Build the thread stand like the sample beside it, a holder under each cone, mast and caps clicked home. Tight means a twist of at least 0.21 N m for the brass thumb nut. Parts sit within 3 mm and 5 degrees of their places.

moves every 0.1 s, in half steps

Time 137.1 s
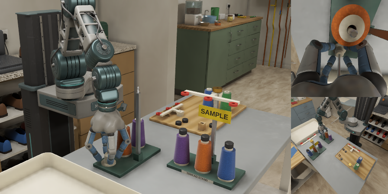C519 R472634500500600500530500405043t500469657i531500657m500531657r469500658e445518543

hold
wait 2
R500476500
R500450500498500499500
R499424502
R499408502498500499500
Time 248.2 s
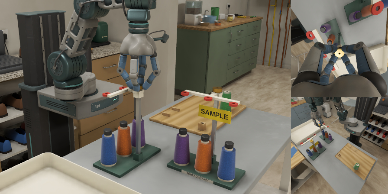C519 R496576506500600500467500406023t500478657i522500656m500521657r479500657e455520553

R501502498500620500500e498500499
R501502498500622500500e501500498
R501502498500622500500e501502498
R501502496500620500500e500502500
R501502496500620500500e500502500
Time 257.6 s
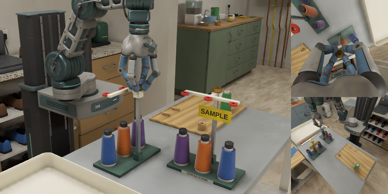C519 R496577506500600501407500536023t500481657i521500657m500523657r478500658e453520553

R498500499497584501500
R498500499497550501500e504500501
R498500499500520500500
Rt500511495i485500493m500484492r517500491
Rt500512494i483500492m500482491r519500490
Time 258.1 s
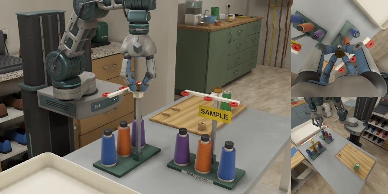C519 R496577506500600500430500571023t500481657i521500657m500523657r478500658e455521552

Rt500510495i486500493m500484492r516500492
Rt500504498i494500497m500493497r507500497
Rt500499500i501500500m500501500r499500500
Rt500497500i503500500m500503500r497500500
Rt500496500i505500500m500504500r496500500
Rt500491500i508500500m500507500r494500500
Rt500493500i505500500m500505500
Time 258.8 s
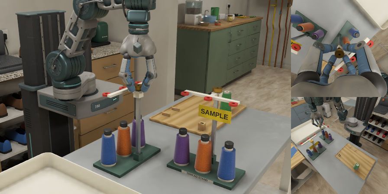C519 R496577506500600500429500571037t500473657i528500657m500529657r473500658e455520552

Rm500501500
R499500502500498500500t500499500r499500499
R499500502500476500500
R500498500500446500500
R500498500500414500500
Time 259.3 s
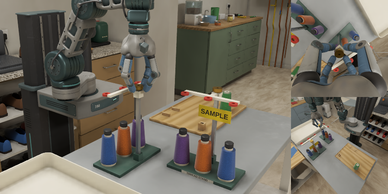C519 R496577506500600500417500556039t500471657i529500657m500529657r471500657e453520553

R500500500500392500500
R500500500500382500500
R500498500500380500500
R500496500501380498500
R500496500501380498500
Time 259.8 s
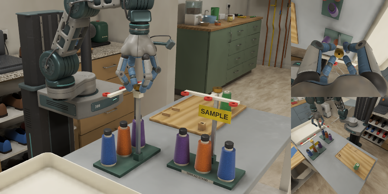C519 R496577506499600500410499456039t500471657i529500657m500529657r471500657e447520553

R500498500501380498500
R502498501501380498500
R500498500501380498500
R499496497500380500500
R501496498500380500500
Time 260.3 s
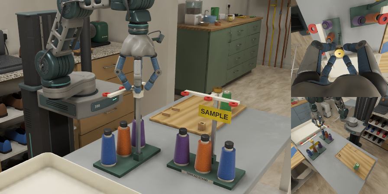C519 R495577506500600500500500400039t500471657i529500657m500529657r471500657e441520553

R503496499500380500500
R500498500500380500500
R498500499500380500500
R500504500500380500500
R501502503500380500500
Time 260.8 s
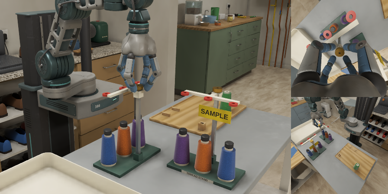C519 R496576506500600500589500455039t500471657i529500657m500529657r471500657e440521550

R499502502502380501500
R500500500502380501500
R502502501500380500500
R499500502500380500500
R497500501500380500500
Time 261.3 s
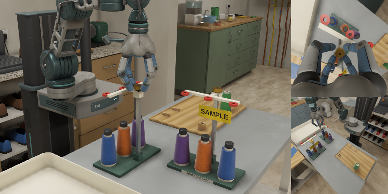C519 R495576506500600500573500569039t500471657i529500657m500529657r471500657e442520546

R502502501500380500500
R500502500500380500500
R500500500502382501500
R502500501501396503500
R502500501499416502500e506500500
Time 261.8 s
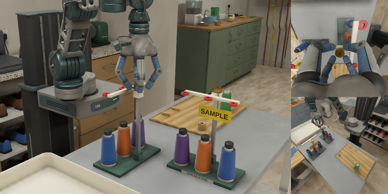C519 R496576506500600500479500598039t500471657i529500657m500529657r471500657e447520543

R498500499500448500500
hold
hold
hold
Rt500503500i498500500m500497500r502500500
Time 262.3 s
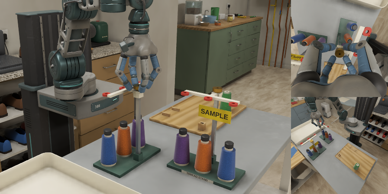C519 R496576506500600500464500593039t500471657i529500657m500529657r471500657e446520544

Rt500505500i496500500m500495500r504500500
Rt500505500
Rt500505500i496500500m500495500r504500500
Rt500505500i496500500m500495500r504500500
Rt500505500m500498500r504500500
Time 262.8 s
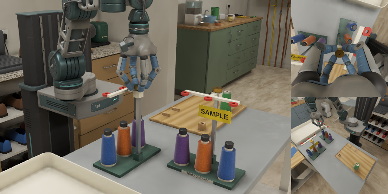C519 R496576506500600500464500593026t500478658i523500657m500524658r476500657e446520544

Rt500500499i496500501m500500499r504500501
Rt500499499i499500500m500500499r499500500
Rt500505498i495500498m500491497r506500498
Rt500511497i488500494m500484494r513500494
Rt500514495i482500491m500479491r519500491
R500498500500522500500t500513494i483500491
R500498500500554500500r517500491
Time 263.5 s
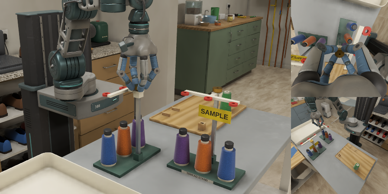C519 R496576506500600500470499595023t500480657i521500657m500522658r478500657e446520544

R499500502498586499500
R499500502498606499500i484500492m500480490
R500498500500618500500
R502500501500620500500
R502498501500620500500
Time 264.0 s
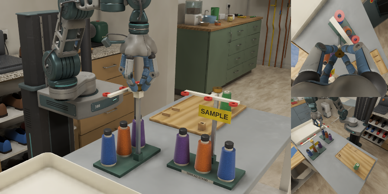C519 R496576506500600500551500586023t500480657i521500657m500522658r478500657e442520546

R500498500500620500500
R503500499500622500500
R501498498498622499500
R501498498498620499500
R501498498500620500500
